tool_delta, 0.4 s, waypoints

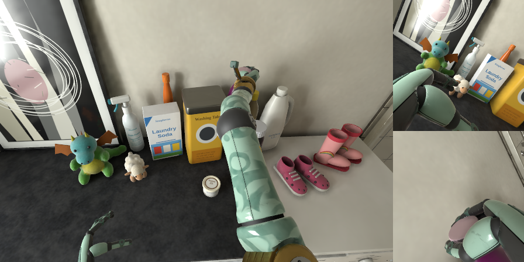R 158 320 678, -34 17 93, 94 0 34, 17, tips 12 25 102, 18 55 104, 2 56 103. L -205 545 221, 70 26 67, 69 -1 -72, 81, tips 13 11 103, 17 -89 104, 3 -90 105. Camera 716, 0 67 74, 100 0 0

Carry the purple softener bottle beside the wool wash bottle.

R431500514501499500485t506521493i499485495m500495498 L500500500499500501500t500500500i500500500m500500500
